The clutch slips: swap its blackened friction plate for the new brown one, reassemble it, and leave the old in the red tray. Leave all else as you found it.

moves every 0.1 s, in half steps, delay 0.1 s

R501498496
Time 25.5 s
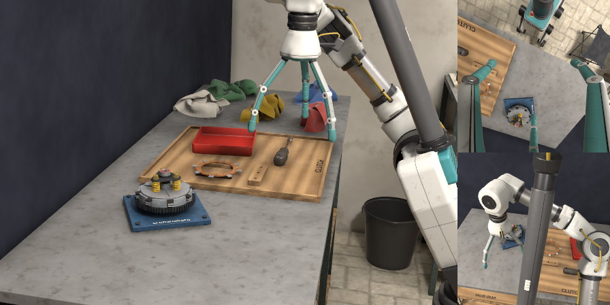C520 R533599563500600500469500405175t500404700i583548700m417548700e560559642

R503494497
R506484495e504490499
R507470496501500502500e513474498
R510454495e523458494
R510442495e526450491
R506434495e526446489
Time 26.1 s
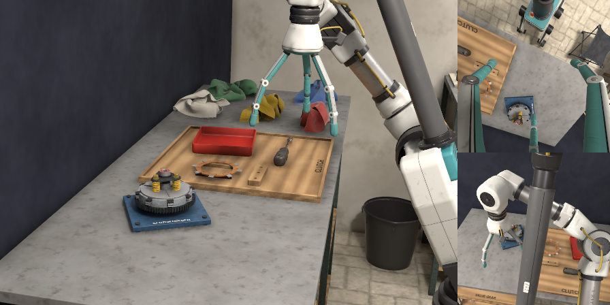C520 R535592563499600500469500405175t500404700i583548700m417548700e564552640

R501436496e524446488
R501436496e524446488
R501442496e521448492
R501446498e521450492
R501446498e519452491
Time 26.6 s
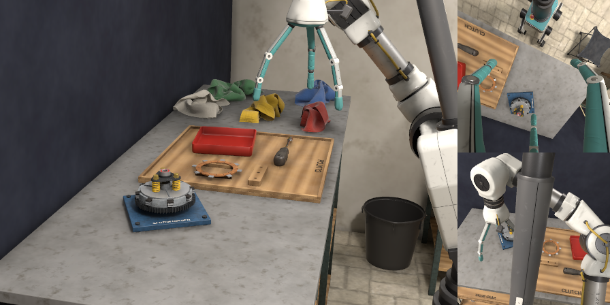C520 R535580563499600500469500405175t500404700i583548700m417548700e570540637

R501448498e519454493
R501448498e517454492
R501450498e517454492
R501450498e515454492
R499448498e515454492
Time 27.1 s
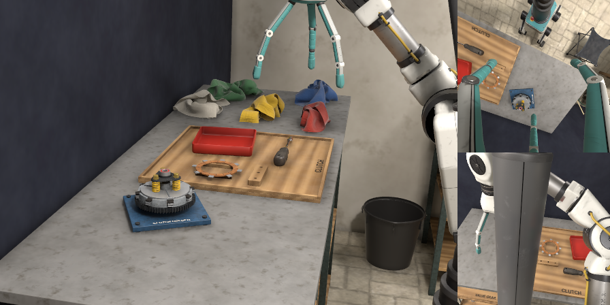C520 R535569563499600500469500405175t500404700i583548700m417548700e575529635

R499448498e513452489
R499446498e513452489
R499448498e513454491
R496450499e511456491
R496456499e508460494
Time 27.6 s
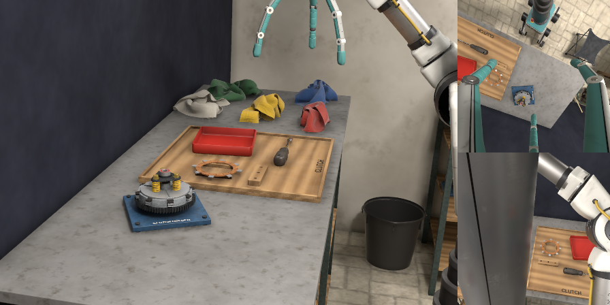C520 R534558563499600500469500405175t500404700i583548700m417548700e578519633

R496464499500500500500e505462497
R498476499e502472501
R498490499501500498500
hold
hold
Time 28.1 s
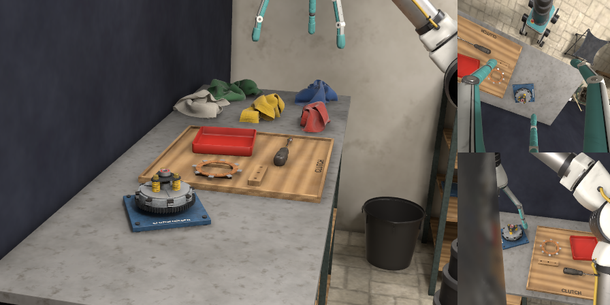C520 R534553563500600500469500405175t500404700i583548700m417548700e578514633

hold
R504494495
hold
B501502501
B503511505
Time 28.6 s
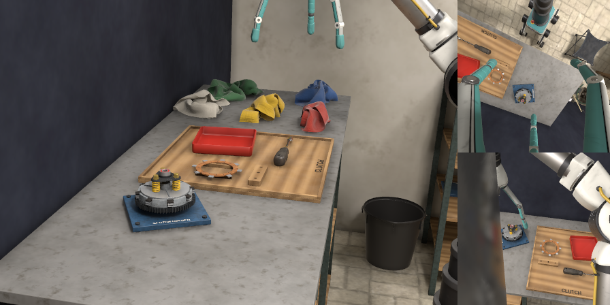C520 R533553563500600500469500405175t500404700i583548700m417548700e578514632

B506525511
R498500487500500500500 B510541517
B513552521
B514556524
B513553523
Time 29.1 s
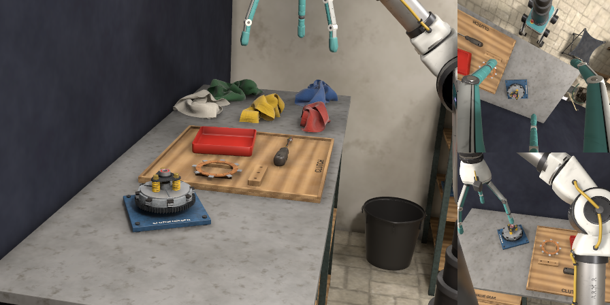C520 R522553537500600500475500403175t500404700i583548700m417548700e563514607

B511545520
B508531514
B505514508
hold
R510494524
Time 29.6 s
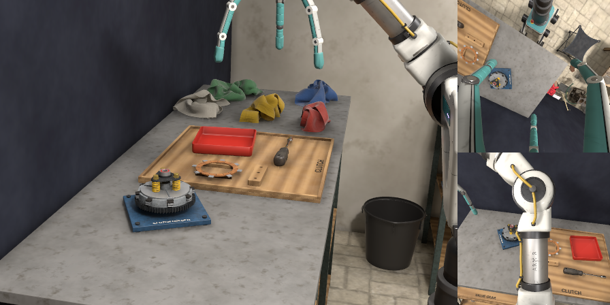C520 R515553517500600501479501402175t500404700i583548700m417548700e554513596

hold
hold
hold
hold
hold
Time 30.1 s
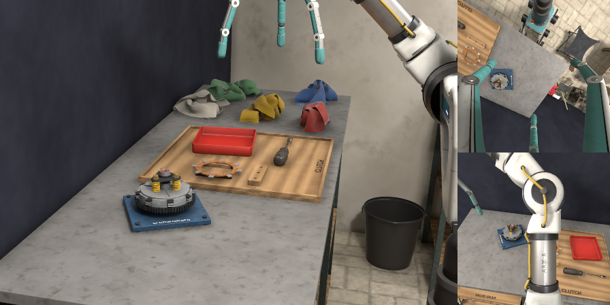C520 R516552521500600500479500402175t500404700i583548700m417548700e554514594

hold
hold
hold
hold
hold
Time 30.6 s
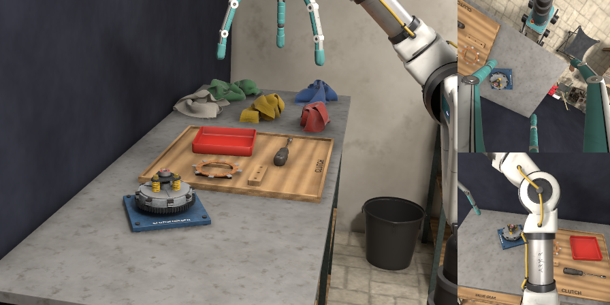C520 R516552520500600500479500402175t500404700i583548700m417548700e554513594

R496506505t500504500i497498500m503498500e504498507
R491518516t500509500i492495500m508495500e509492519
R479538538t500512500i490494500m510494500e519486537
R467556557t500511500i490495500m510495500e522486552
R455574578t500511500i490495500m510495500e512502568
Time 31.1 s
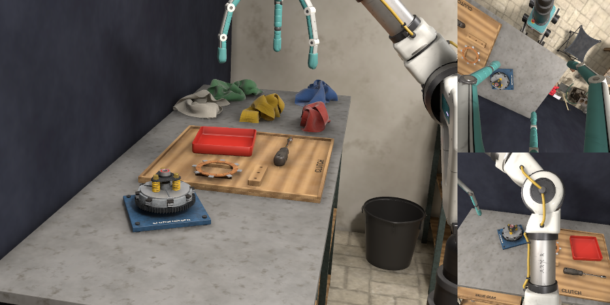C520 R513558526500600500479500402152t500417700i572541700m428541700e557511600

R447586591t500511500i491495500m509495500
R443594598t500511500i491494500m509494500
R442598600t500504501i495497501m505497501
R442596600t500514501i482489501m518489501
R444596600t500502499i498499499m502499499
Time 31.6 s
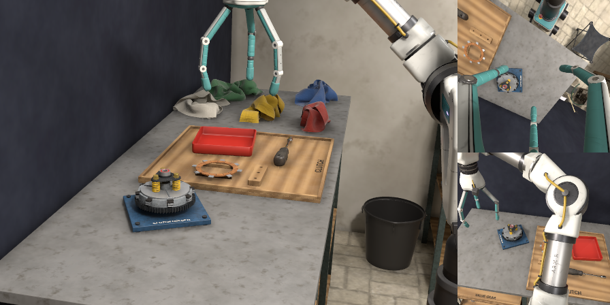C520 R502576545500600499479500402126t500430700i560534700m440534700e555519617

R442596600t500509499i489494499m511494499
R443596598t500494499i508505499m492505499
R447588589
R455576577t500494500
R467556557
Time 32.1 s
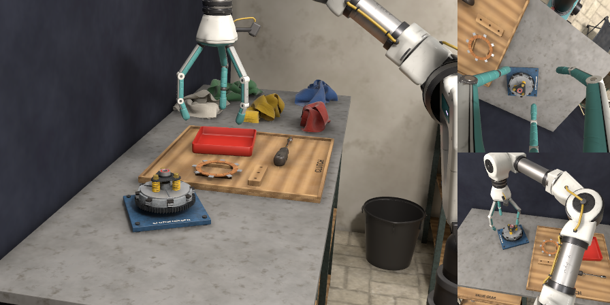C520 R489597566501600499479500402122t500432699i558534700m442534700e552530630

R479536538
R489518518
R496506505
hold
hold
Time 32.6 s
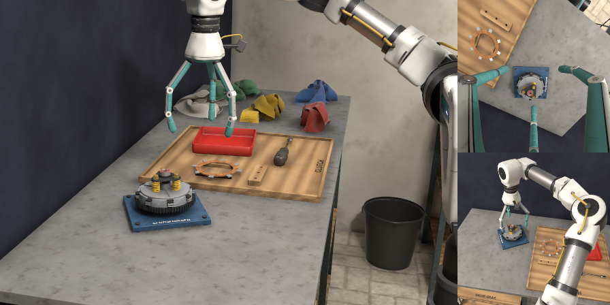C520 R485603573500600500479500402124t500432700i559534700m441534700e551533633

hold
hold
R503496497
R504494495
R504494493
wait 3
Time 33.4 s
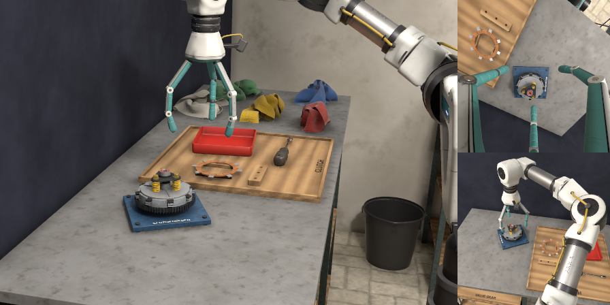C520 R485603572500600500479500402124t500432700i559534700m441534700e551533632

R501500498501498502500t500501500i499500500m501500500
R499504498500490506500t500506500i494497500m506497500
R493514496499472516500t500512500i490494500m510494500
R487528496500452527500t500512500i490494500m510494500
R481544494505428539500t500512500i490494500m510494500e522516546
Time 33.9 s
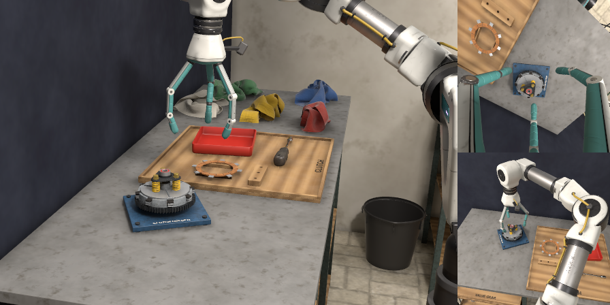C520 R483605572492600499493499400102t500443700i550529700m450529700e552534635

R475554493511414549500t500504500i495497500m505497500
R476552491515416550500t500514498i483490498m517490498
R479546492516428544500t500503500i498498500m502498500
R487530494514452531500t500509499i490494499m510494499
R493516496510472517500t500495501i506503501m494503501
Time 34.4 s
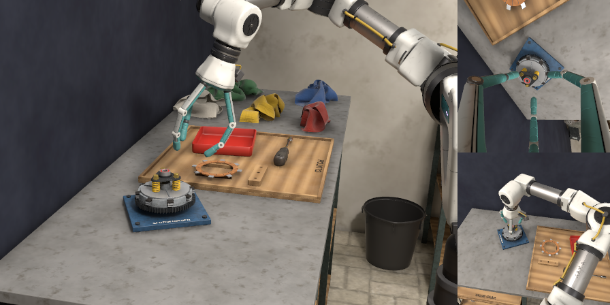C520 R476616571462592495545514412075t500455699i538521699m462522699e557538644

hold
hold
Rt500499500
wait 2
R499500496502496499500t500505500i495497500m505497500
R493500496506488493500t500511500i490495500m510495500
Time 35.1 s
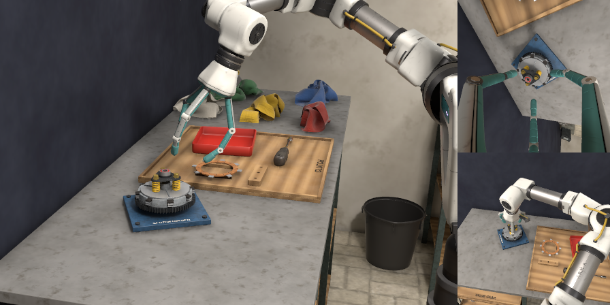C520 R475616571460591495549517415082t500453700i541523700m459523700e557538645

R479504494513468483500t500512500i489494500m511494500
R465508492520450473500t500512500i489494500m511494500
R455514491525434465500t500503499i496498499m504498499
R449516488524426461500t500513497i484491496m516491496
R449516488517422461500t500504500i497498500m503498500
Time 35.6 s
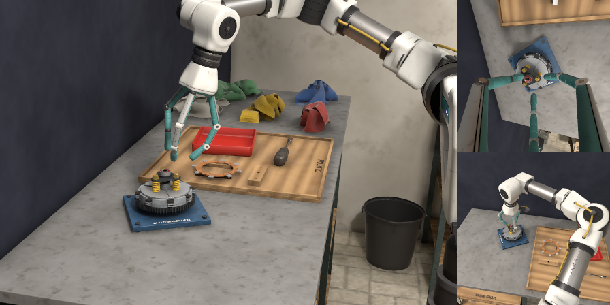C520 R469619570480598497579515440046t500469698i525515698m475515698e547544635

R454514487513426462500t500508499i490494498m510494498
R467510491508444473500t500497502i505503502m495503502
R481504493504464485500
R494500498502484494500t500497501
R500498500
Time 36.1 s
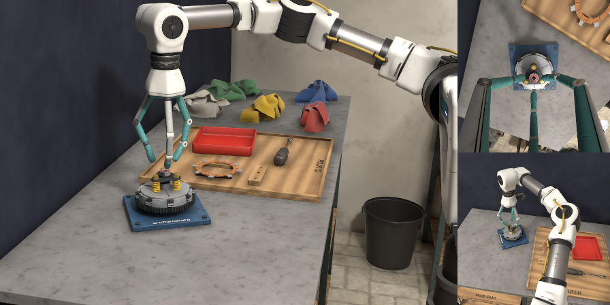C520 R464622568500600499597500475044t500471700i525514699m475514699e537551621

hold
hold
hold
R502510501t500505500i496497500m504497500
R501524502502500501500
R501534502t500505500i496497500m504497500
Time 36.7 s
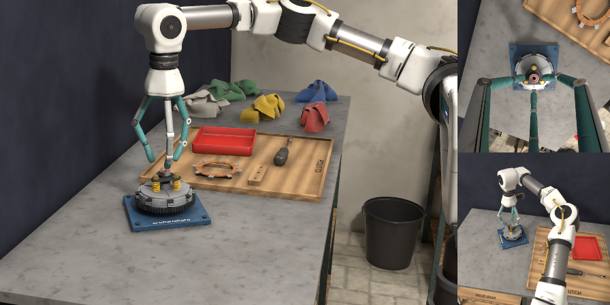C520 R464623569500600500597500475039t500475699i523513699m477513699e536552621

R502534501t500503499i496498499m504498499
R502528499t500510497i487493496m513493496
R503522497t500502500i497499500m503499500
R503512497t500505499i493496498m507496498
Rt500496502i505503502m495503502
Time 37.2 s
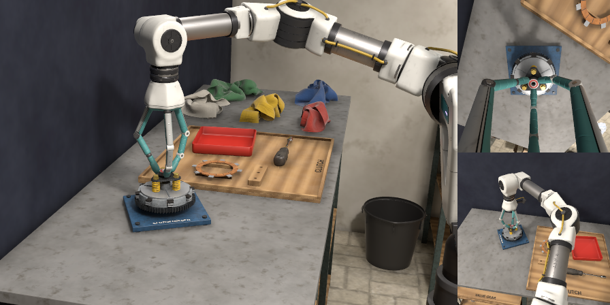C520 R464629569500600500597500475022t500481698i515508698m485509698e536554622

Rt500495502i506504503m494503502
R501506498i507505503m493504502
Rt500496501i505503502
R501504498t500501501i500500501m500500501
R501498498t500505500i497498501m504497500
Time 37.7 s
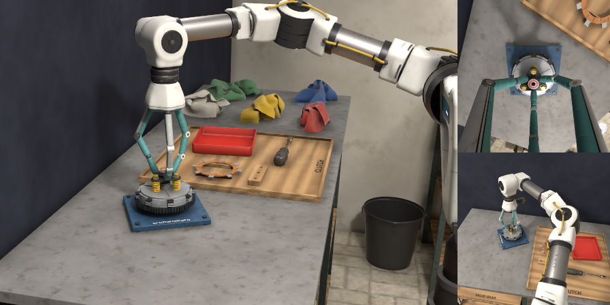C520 R464629569500600500597500475031t500479700i518510699m479512700e536554622

R501492498i496498500m505497499
R502490499t500502500i495497500m501499500
R503492497t500503499i497498499m504498499
Rt500507497i492495497m508495497
hold
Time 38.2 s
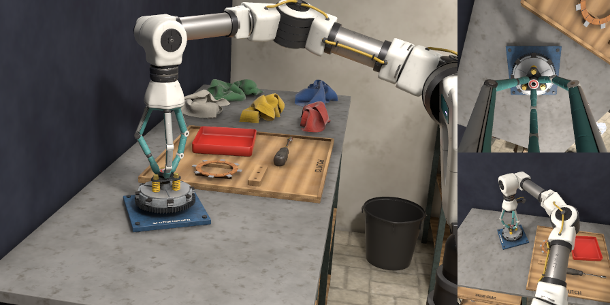C520 R464628569500600500597500475021t500483699i514508699m485509699e536554622

R501494496t500507498i493495497m507496497
R501490496t500507498i491494496m509495497
R502476494500502500500t500509498i489493496m510494497
R502464486500508500500i489494496
R504460457500526500500
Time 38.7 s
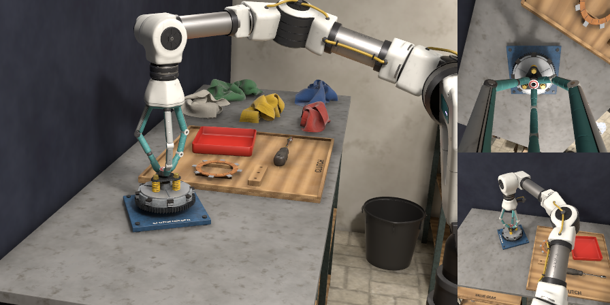C520 R463625569500600500597500474019t500484699i513508699m485509699e536553621

R504464420500548500500m510493496e486478440
R505478383500572500500
R505490360500586500500
R505508352502592501500
R503526359500588500500t500509497i488493496m512492496
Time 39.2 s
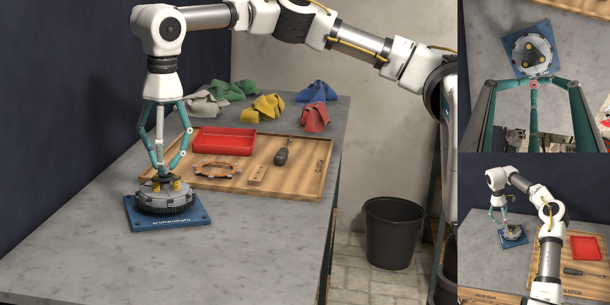C520 R464621549500600500577500436019t500484699i513508699m485509699e533549603

R505556383499572502500t500511497i486492495m514491495
R505584416499554502500t500512496i485491494m515490494
R504602451499534502500
R503606474500518500500
R503592488t500510497i488493495m513491495
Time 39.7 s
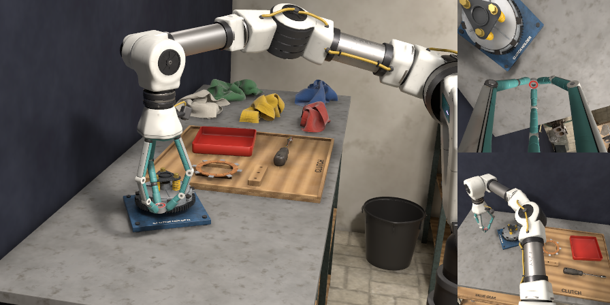C520 R465636529500600500541500409019t500484699i512508699m486509699e529558591

R504574495500502500500t500508497i491494496m510493496
R502550499
R502532499
R502520499t500508498
R501510498
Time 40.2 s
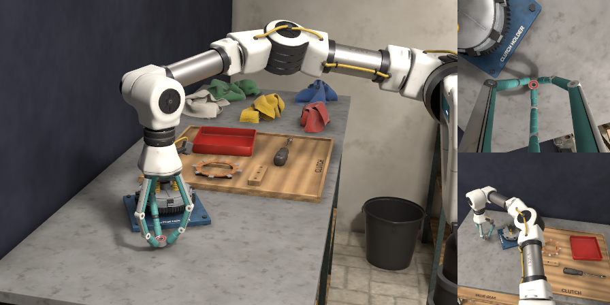C520 R465650528500600500540500408019t500484699i513508698m485509699e528564590

hold
hold
hold
Rt500507498i493496498m507494497
R502496499t500502499i498499499m502498499
Rt500499500i501500500m500501500
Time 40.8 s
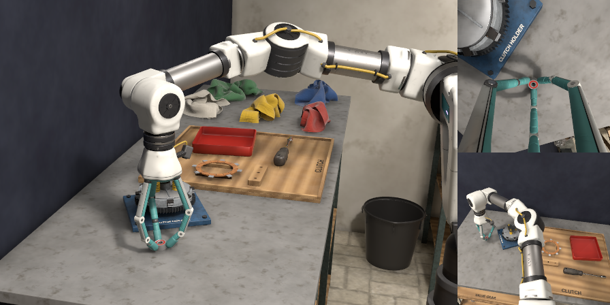C520 R465651528500600500540500408020t500484699i513508699m485509699e528564590

Rt500499500i501500500m499501500
R502496499t500498500i501501500m499501500
R502490499t500498500i502501500m498501500
R502474499t500497500i503502500m497501500
R502454499t500497500i503502500
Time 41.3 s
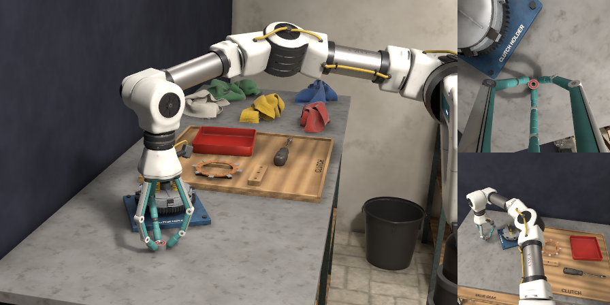C520 R465650528500600500540500408026t500481699i516509699m483511699e528563591

R501428502500504500500t500497500i503502500
R501406511500508500500m499501500
R500394529500520500500i502501501
R498394549500534500500
R498412579500554500500
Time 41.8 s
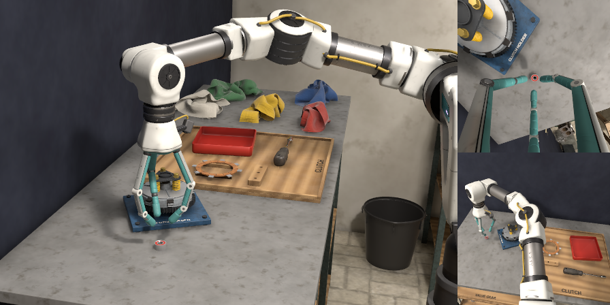C520 R465633531500600500533500406033t500477699i520512699m480512699e530554594

R497432605500570500500
R496460630500584500500e526466584
R494478642500592500500
R493494641501592498500
R494500629501586498500
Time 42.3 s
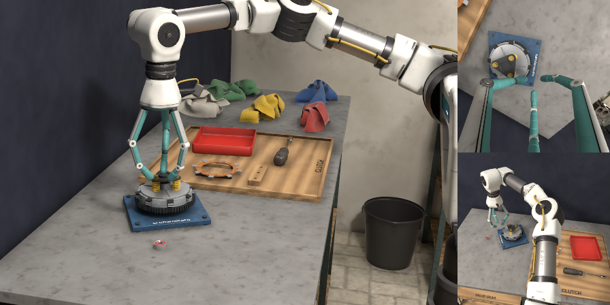C520 R463622556500600500478500403033t500477699i520512700m480512699e536546612

R495504603501568498500
R497504574502550501500
R500504542502530501500
R501504519
R501502504500506500500
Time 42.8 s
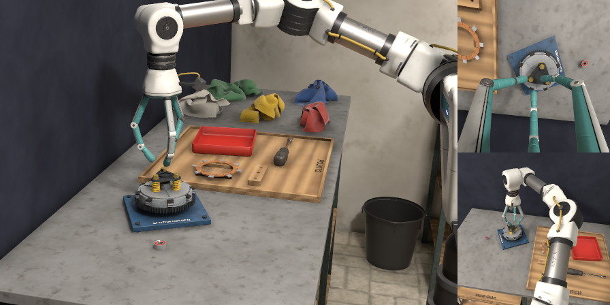C520 R462623575500600500439500420033t500477699i520512700m480512699e539546621

hold
hold
R503498497
hold
R503498497500496500500t500501501i497498500m501499501
R503500497500486500500t500504501i495497500m503498501
